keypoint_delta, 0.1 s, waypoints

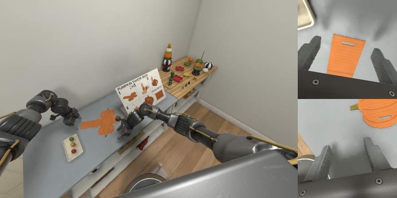R -210 668 303, -65 74 -15, -23 0 97, 54. L -534 671 384, 0 100 0, -22 0 98, 85. Base. Camera 717, 0 72 69, 100 0 0

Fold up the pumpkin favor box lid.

R500501499499500502501500502 L500501500500500500501500500 B500500499
